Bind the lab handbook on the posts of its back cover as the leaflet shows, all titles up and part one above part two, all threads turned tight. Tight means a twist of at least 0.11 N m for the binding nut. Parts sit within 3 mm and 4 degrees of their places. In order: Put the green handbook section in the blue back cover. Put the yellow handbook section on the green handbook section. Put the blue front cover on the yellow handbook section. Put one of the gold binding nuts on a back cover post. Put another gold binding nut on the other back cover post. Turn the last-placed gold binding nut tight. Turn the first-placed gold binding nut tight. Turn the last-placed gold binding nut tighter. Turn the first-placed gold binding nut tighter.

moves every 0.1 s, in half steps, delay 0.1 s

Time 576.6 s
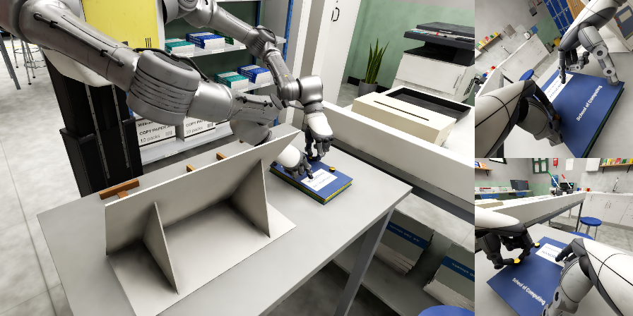C533 R550630438529585544581502442074t509488632i516608635m507547581r489543572e471544370 L570632457501600497468503595003t517463622i519437623m507451568r489454560e528563561

Lt502479491
Lt502479491
Lt502479491
Lt502479491
Lt502479491
Lt502479491
Lt502479491
Lt502479491
Lt502479491
Lt502479491
L499500498500500500500t502479491
Lt502479491
Lt501479491
Lt501479491
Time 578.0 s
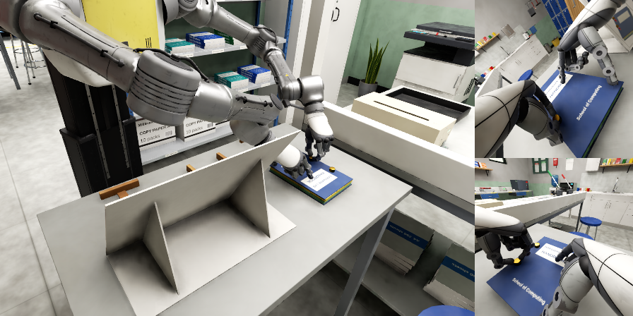C533 R550630438529585544581502442074t508488632i516608635m507547581r489543572e471544370 L570632457501600497469503595003t517464622i519437623m507451568r489454560e528563561

L499500498t501479491
Lt501479491
Lt501479491
Lt501479491
Lt501484494i503515492
Lt500494498i501505498
Lt500501500i500499500
hold
Lt500501500
Lt500502500i500498500
Lt499504500i499496500
Lt499506500i499492500m500501504r500501503
Lt499504500i499494500m500501506r500502506
Lm500500506r500503507
